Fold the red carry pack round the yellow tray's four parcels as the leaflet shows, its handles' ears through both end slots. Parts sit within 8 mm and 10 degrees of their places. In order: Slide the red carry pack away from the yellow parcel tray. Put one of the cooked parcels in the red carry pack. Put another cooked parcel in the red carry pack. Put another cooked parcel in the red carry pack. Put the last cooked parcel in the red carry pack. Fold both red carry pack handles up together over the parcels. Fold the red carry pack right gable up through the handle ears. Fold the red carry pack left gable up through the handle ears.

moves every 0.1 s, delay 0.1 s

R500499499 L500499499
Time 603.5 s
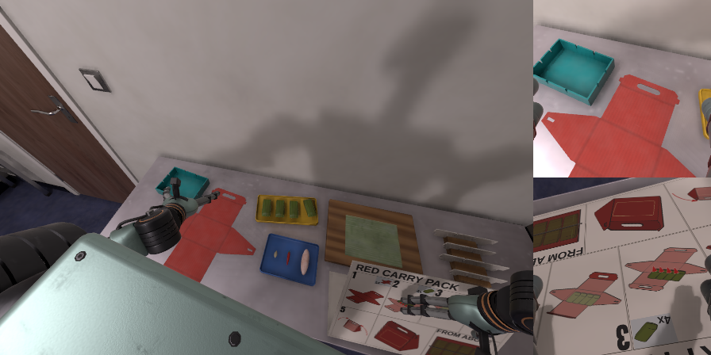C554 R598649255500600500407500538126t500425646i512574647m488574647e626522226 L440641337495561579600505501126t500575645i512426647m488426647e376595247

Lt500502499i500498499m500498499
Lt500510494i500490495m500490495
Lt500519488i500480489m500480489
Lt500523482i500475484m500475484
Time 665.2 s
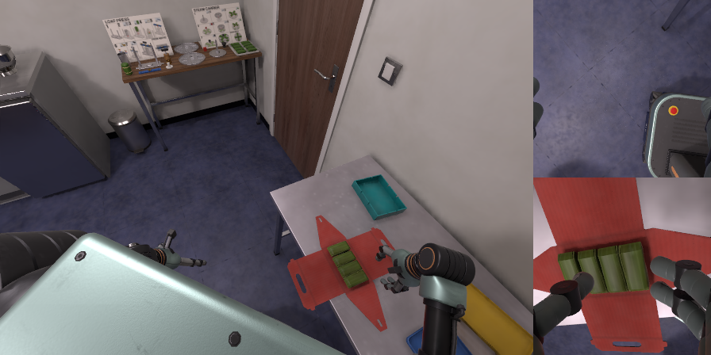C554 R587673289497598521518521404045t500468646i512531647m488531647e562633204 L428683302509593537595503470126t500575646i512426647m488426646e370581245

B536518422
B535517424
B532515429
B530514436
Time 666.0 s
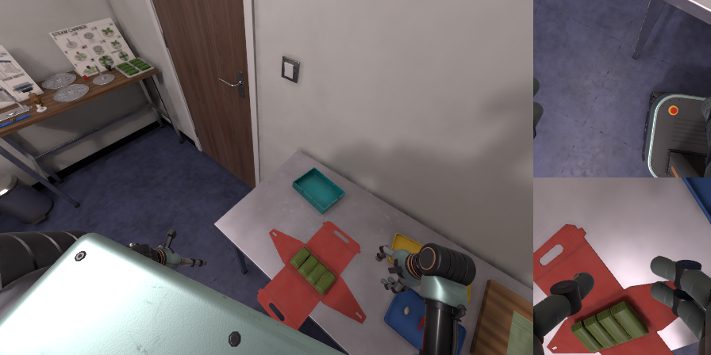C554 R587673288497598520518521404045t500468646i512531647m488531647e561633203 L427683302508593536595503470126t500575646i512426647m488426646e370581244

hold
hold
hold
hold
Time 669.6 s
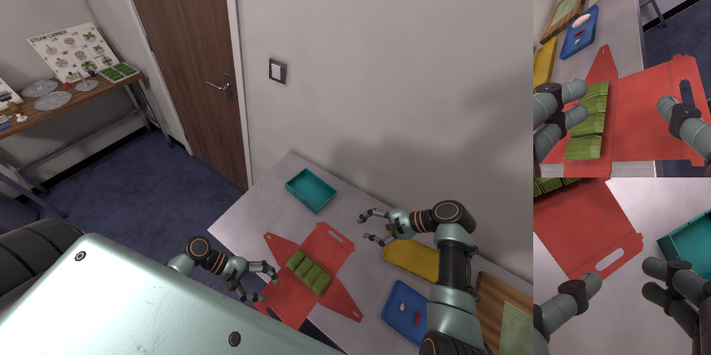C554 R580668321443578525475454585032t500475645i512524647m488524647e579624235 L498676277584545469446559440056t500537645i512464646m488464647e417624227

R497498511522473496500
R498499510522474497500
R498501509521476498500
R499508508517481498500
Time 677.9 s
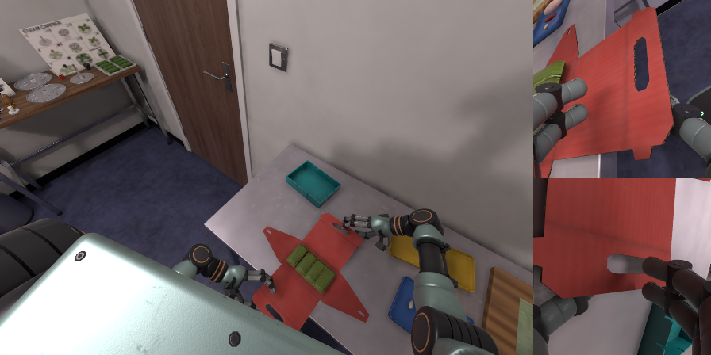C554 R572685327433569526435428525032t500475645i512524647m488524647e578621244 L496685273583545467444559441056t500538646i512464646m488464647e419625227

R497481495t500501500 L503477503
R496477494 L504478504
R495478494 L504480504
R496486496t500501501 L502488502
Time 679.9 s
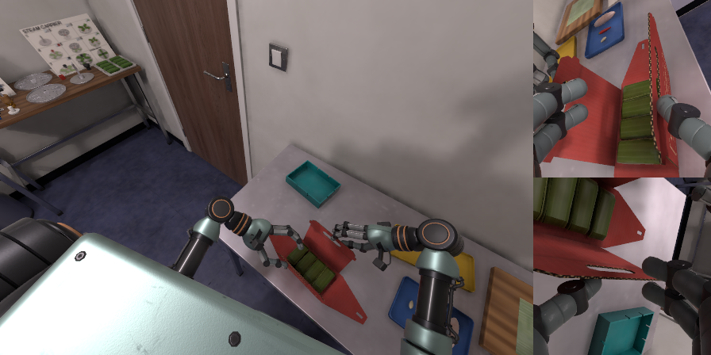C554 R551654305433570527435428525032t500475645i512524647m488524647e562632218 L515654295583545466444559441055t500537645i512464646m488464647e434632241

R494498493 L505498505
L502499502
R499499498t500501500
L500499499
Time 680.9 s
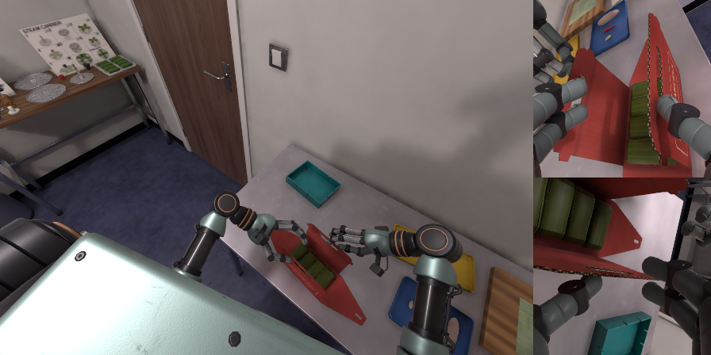C554 R549653301434569528436428527031t500475645i512524647m488524647e558633214 L518653299582545465443559443055t500537646i512464646m488464647e439633247

R488500488500502500500t500501501 L512501513500502501500
R489500489 L510504509496500506500t500500499
R490501490 L508507506491500510500
R494501494 L505508504489500512500
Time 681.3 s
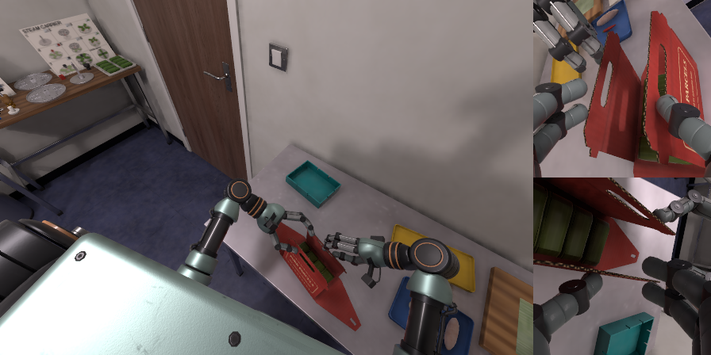C554 R544654296435569532438428530031t500475646i512524647m488524647e552633207 L523654305578547459438555444055t500537646i512464646m488464647e447633256

R497500497t500499500 L503509503489500513500
Rt500499499 L502509502490500513500
L502509501489500513500t500500501
L501509500489500512500
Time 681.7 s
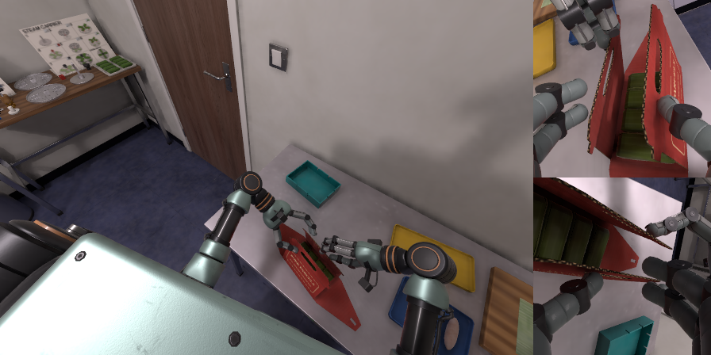C554 R542654295435569532437428530031t500476646i512524647m488524647e549633206 L525659307569553451430533437056t500537645i512464646m488464647e454632262

R500499498t500496500i500503500m500504500 L501509500489500512500
R504499498t500487500i500512500m500512500 L500509499489500513500
R511498497t500480500i500520500m500520500 L500509499490500512500
R519498494500501500500t500475500i500526500m500525500 L500507500494500508500t500499500
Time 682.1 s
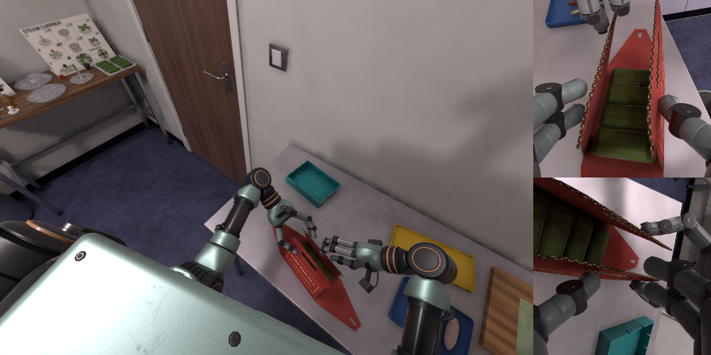C554 R543654295435570532437428530038t500471645i512527647m488527647e551633205 L525663307559555441426509433057t500538646i512464646m488463647e459630268

R526499489500502499500t500481500 L501504501m500501500
R527501478500505499500
R525503469500508499500m500505499 Li500504501
R523504461499511499500
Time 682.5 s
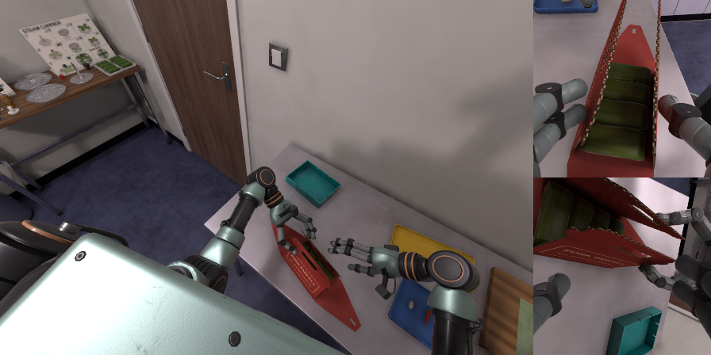C554 R553654290437570534438429533086t500447646i512551647m488551647e565632197 L525665307555556438426500433057t500538646i512464646m488463647e461629270

R521505458499512499500 Li500505500
R518510458499512499500 Lt500497499i500501499m500502499
R516516461499512498500 Lt500494499i500502499m500505499
R512523466499511498500 Lt500493498i500502499m500506499
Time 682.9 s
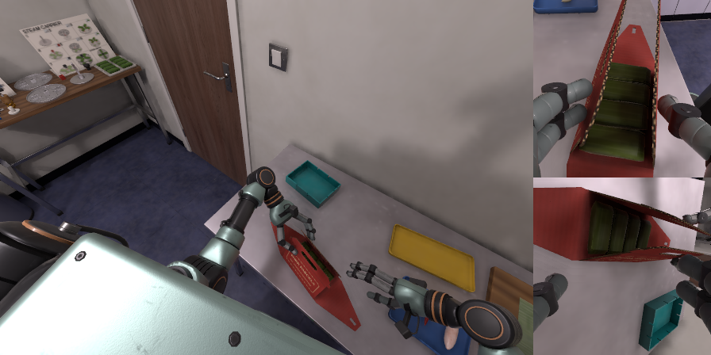C554 R562657274445572542443431544089t500446646i512553647m488553646e586616170 L525665307555556438426500433054t500537646i512469647m488463647e461629271

R508528470499511498500 Lt500493499i500503500m500507500
R505529478500509499500 Lt500494500i500504500m500507500
R503529484500506499500 Lt500495500i500504500
R501522491 Lt500495500i500504500m500506500
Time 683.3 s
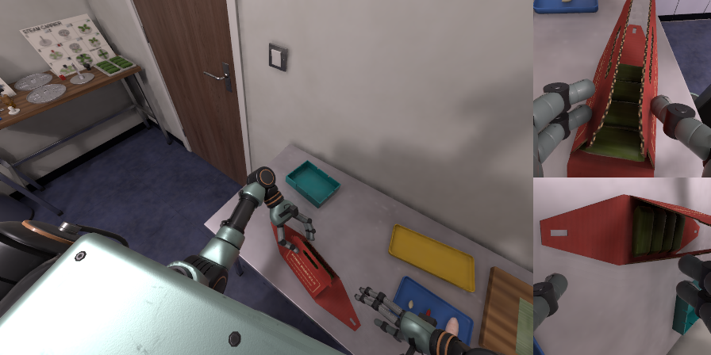C554 R567669261453574549449433553089t500446646i512553647m488553646e591602157 L525665307555556438426500433044t500531645i512471646m488468646e461629271

R500514497 Li500504500
R500506500
hold
Lt500499500
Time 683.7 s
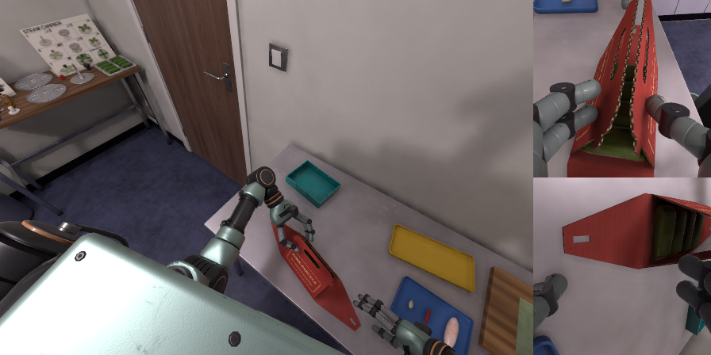C554 R568676259455574550450433554089t500446646i512553647m488553646e586605156 L525665307555556438426500433036t500527645i512476646m488472647e461629271

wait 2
Lt500500501i500499501m500501500
R498499499
L498499499
Lt500499500i500501500m500502500
hold
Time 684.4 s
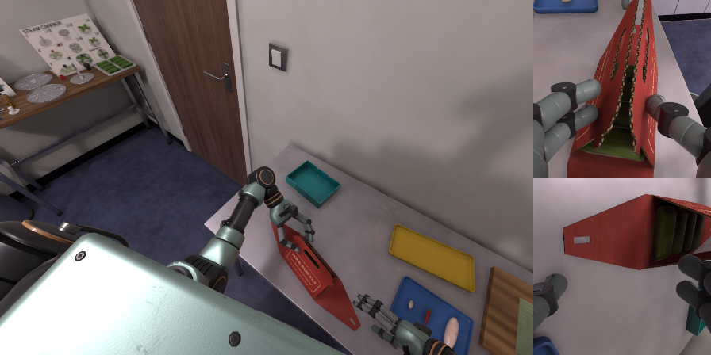C554 R567676259455574550450433555089t500446646i512553647m488553646e585605156 L525665307555556438426500433036t500527646i512475647m488472647e461629271

hold
L501499501500501500500
L502499502500502500500
L502499502500502500500
L501499501
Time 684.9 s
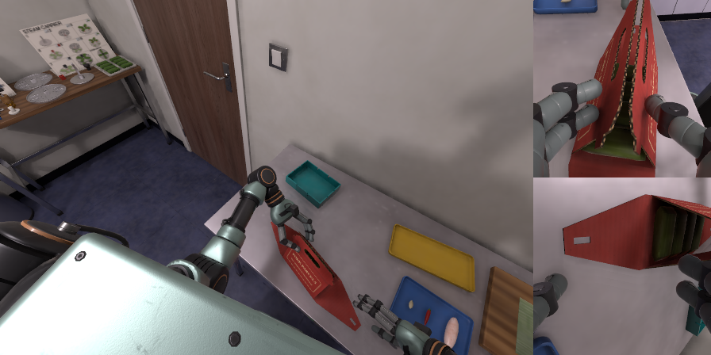C554 R567676259455574550450433555089t500446646i512553647m488553646e585605156 L526665308554556437425500434035t500527646i512476647m488473647e461629272

L500499500500501499500
hold
hold
Lt500498499m500502499
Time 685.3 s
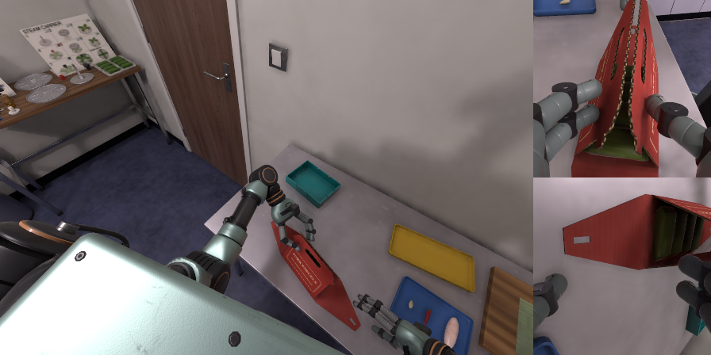C554 R567676259455574550450433555089t500446646i512553647m488553646e585605156 L526665308554556437424500436035t500527646i512476647m488474647e462629273

Lt500494498i500504499m500505499
Lt500488497i500508498m500509498
Lt500486496i500511497m500511497
Lm500510497
L499500500t500490497i500508498m500512497
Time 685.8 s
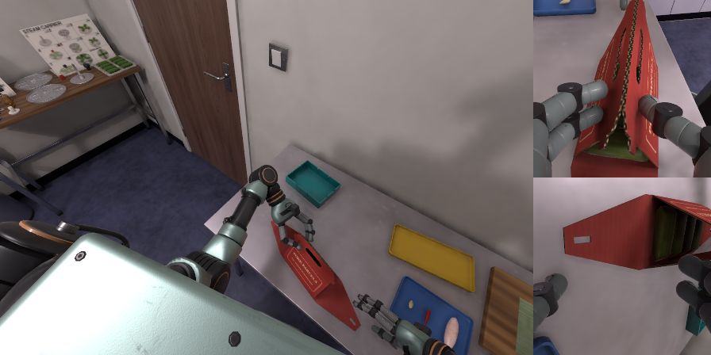C554 R567676259455574550450433555089t500446646i512553647m488553646e585605156 L526665308554556437424500435022t500520644i512482645m488478646e462629273

Lt500490497i500507498m500514496
L499500500t500487495i500509497m500515495
L499501499t500486494i500510496m500514495
L499501499m500512496
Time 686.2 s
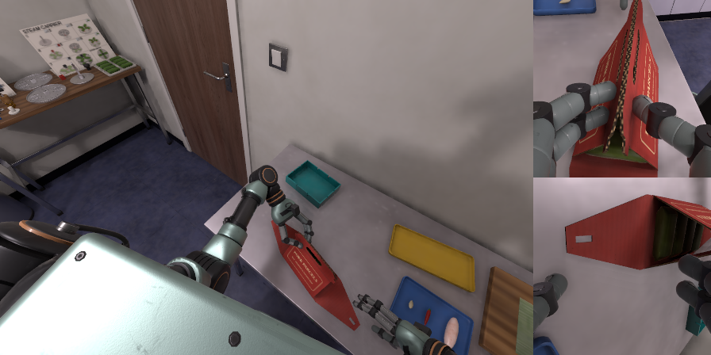C554 R567676259455574550450433555089t500446646i512553647m488553646e585605156 L526665308554556437424500435012t500515643i512488644m488484645e462629273

L499501499t500486494i500510496m500512496
Lt500487495i500510497m500510497
L499500500i500510497
L499500500t500488496i500510497m500508498
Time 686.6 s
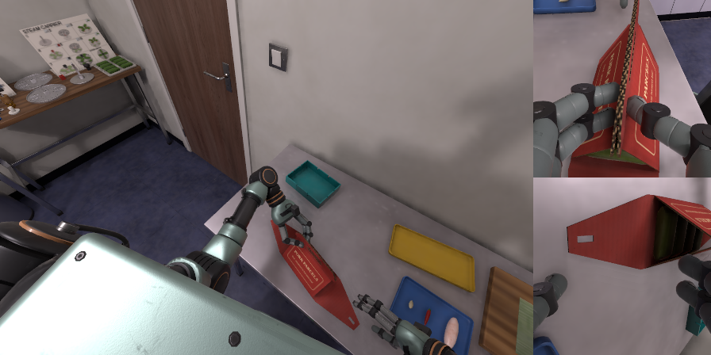C554 R567676259455574550450433555089t500446646i512553647m488553646e585605156 L526666308554556437424500435001t500510642i512492642m488491643e462629273

Lt500488495i500510496m500508498
L499500499i500511496
Lt500487494i500512495m500509497
hold
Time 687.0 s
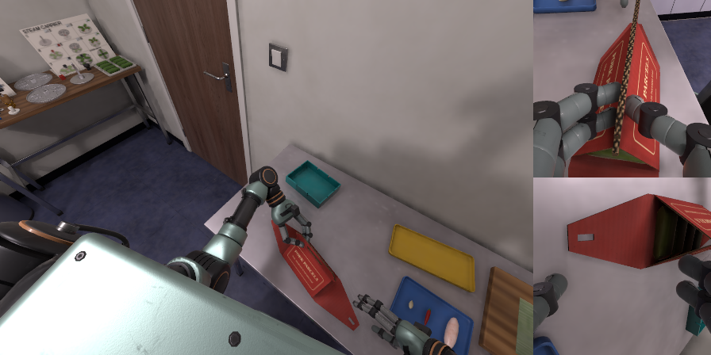C554 R567676259455574550450433555089t500446646i512553647m488553646e585605156 L526667308554556437424500435000t500509643i512494643m488492644e462629273

Lt500486494i500512495m500509497
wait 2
R499501500500501500500 L499497500498500499500t500485493i500514494m500510496
R498503500500502500500 L499494500495500498500
R498504500 L498491500493497496500
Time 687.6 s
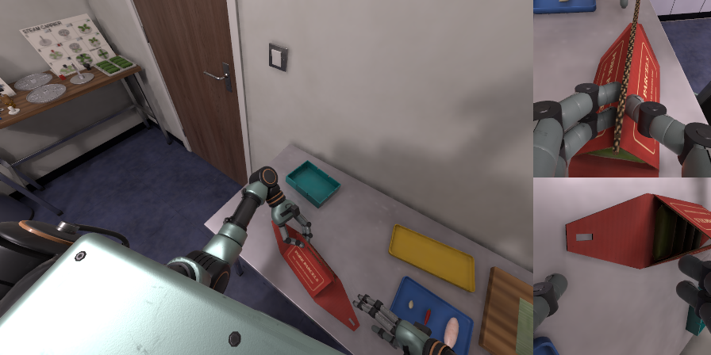C554 R567676259455574550450433555089t500446646i512553647m488553646e585605156 L526666308554555436424500435000t500509644i512494644m488492644e462629273

R498504500500502500500 L498490500492494495500t500484492i500515493m500511496
R498503500 L498490499492493494500
R498503499499501500500 L498492499494494495500
R499504499499501499500 L498495499496496497500t500482491i500517491m500511496
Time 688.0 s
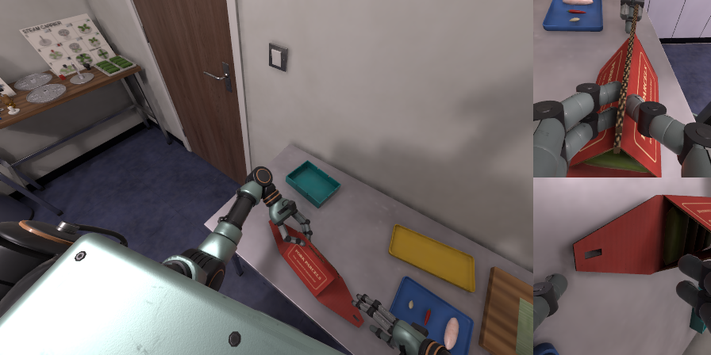C554 R567678259456574551452433556089t500446646i512553647m488553646e582607155 L526663308561544435428497431000t500509644i512494645m488493644e458629274

R499504500500502500500 Lt500479488i500519489m500513494
Lt500476486i500521487m500515493
Lt500475485i500522486m500516492
Li500523486m500517492
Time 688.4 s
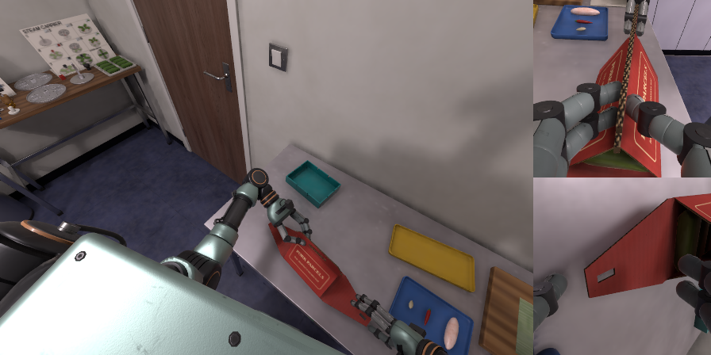C554 R567680260457574552453433557089t500446646i512553647m488553646e580608156 L526662308565540435430496428000t500509644i512494645m488493644e457630273

L499498499
R498499500
R495500502500500499500
R491500506
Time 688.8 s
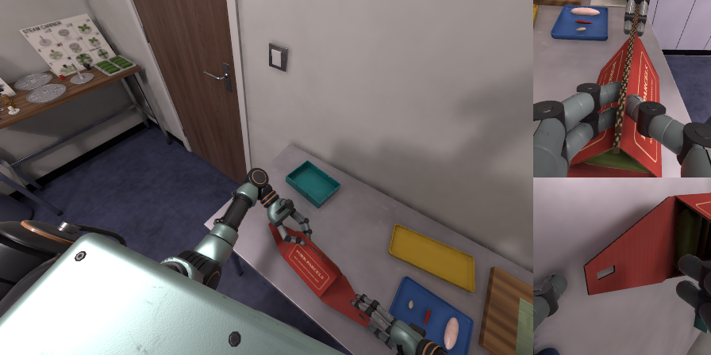C554 R567680260457574551453433557089t500446646i512553647m488553646e579609156 L526661308565540435430497428000t500509644i512494645m488493644e457630273

R489499509
R489499510
R492498507 L499502500502500501500
R496496505 L499505499504500503500m500516493
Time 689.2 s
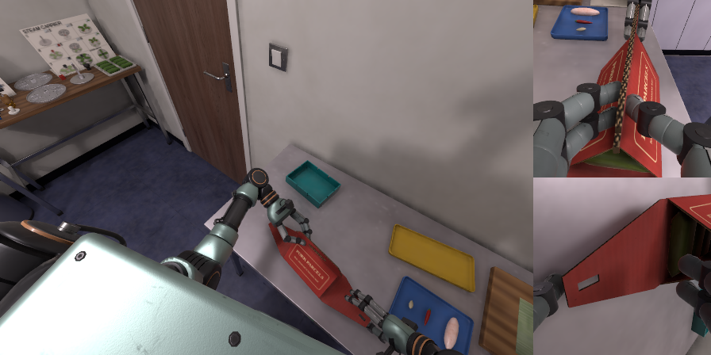C554 R563680263458575551452433557089t500446646i512553647m488553646e572613158 L526661308565540435430497428000t500509644i512494645m488493644e457630273

R499496502 L500507498505500504500
R499496502 L500508498505500505500t500476486i500524485
R498489503 L500506499505500504500
R496481505 L499505500505500503500
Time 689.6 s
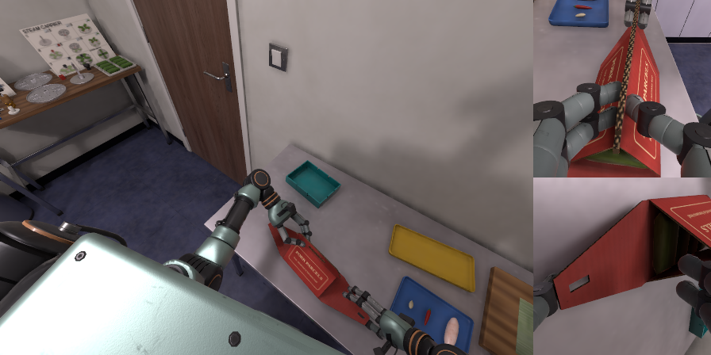C554 R562679265458575551452433557090t500446646i512553647m488553646e571615159 L526665308562548438431497428000t500509644i512494644m488493645e458630271

R494477507 L499503500503500502500
R493476508 L499501499502500502500
R491476509501499501500 L499500499501500501500
R490477511502499501500
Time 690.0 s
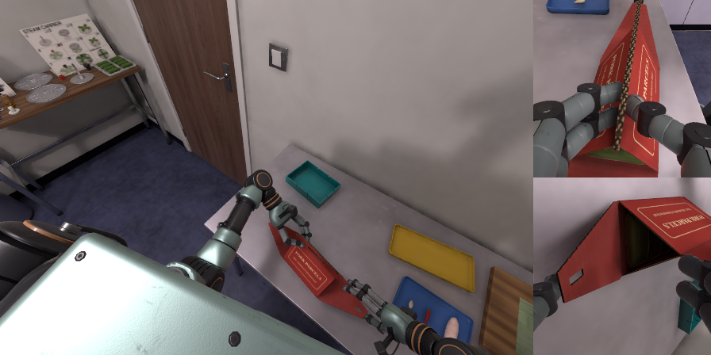C554 R560670268458575551452434558090t500446646i512553647m488553646e572615160 L526667308560554441431499428000t500509644i512495644m488493645e459630270

R487480514503500503500
R485485516505500504500
R485489517506500505500
R486493515505500504500t500501500
